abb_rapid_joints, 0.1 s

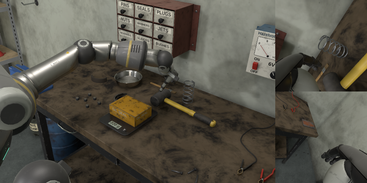R joints 111 76 -49 129 -96 96 -131, 535 -291 252, 0 0 -100, 100 0 0, 81, tips 13 -10 103, 18 89 104, 3 90 105, -11 90 102, -24 88 86. L joints -44 132 55 60 71 -72 56, 751 520 114, -21 21 -96, -70 -71 0, 81, tips 13 10 103, 20 -87 104, 5 -89 105, -8 -34 57, -18 -33 52. Torso joints 164. Camera 552 -567 728, 5 86 -51, 100 -6 0
T_ROB_R: MoveAbsJ [111.0,76.4,-49.0,128.6,-96.4,96.1,-131.4], vmax, fine, tool0;
T_ROB_R: g_MoveTo 80.6;
T_ROB_R: Set_thumb [12.5,-10.3,103.3];
T_ROB_R: Set_index [17.8,89.0,104.3];
T_ROB_R: Set_middle [3.3,89.6,105.3];
T_ROB_R: Set_ring [-10.6,89.9,102.2];
T_ROB_R: Set_little [-23.7,87.8,85.8];
T_ROB_L: MoveAbsJ [-44.3,131.6,55.2,60.5,70.8,-72.0,55.9], vmax, fine, tool0;
T_ROB_L: g_MoveTo 80.6;
T_ROB_L: Set_thumb [12.9,10.4,103.3];
T_ROB_L: Set_index [19.6,-87.2,104.4];
T_ROB_L: Set_middle [4.8,-88.9,105.4];
T_ROB_L: Set_ring [-8.2,-33.9,56.6];
T_ROB_L: Set_little [-17.9,-32.5,52.4];
Set_torso [163.8];

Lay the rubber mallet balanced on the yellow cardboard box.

T_ROB_L: MoveAbsJ [-47.1,132.4,54.9,58.2,71.0,-69.4,56.2], vmax, fine, tool0;
T_ROB_L: g_MoveTo 68.5;
T_ROB_L: Set_thumb [12.9,1.4,104.3];
T_ROB_L: Set_index [19.6,-75.2,105.4];
T_ROB_L: Set_middle [4.8,-79.9,105.4];
T_ROB_L: Set_ring [-8.3,-33.8,55.8];
T_ROB_L: Set_little [-18.2,-33.1,50.4];
